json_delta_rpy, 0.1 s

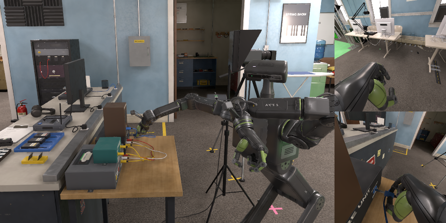R 383 -726 865, 38 -22 -90, -50 -86 0, 2, tips 17 35 106, 18 58 109, 7 46 62, -10 43 55, -22 43 50. L 493 329 1106, 51 12 -85, 24 -97 1, 12, tips 17 -27 106, 18 -66 108, 6 -43 74, -10 -40 66, -21 -39 59. Base. Camera 1103 895 1516, -49 -83 -26, -86 51 -1

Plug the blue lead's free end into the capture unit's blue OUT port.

{"right": {"position": {"x": 1.5, "y": -0.2, "z": 0.5}, "grip": 0.00}, "left": {"position": {"x": -0.4, "y": 0.0, "z": 0.2}, "grip": 0.12}}
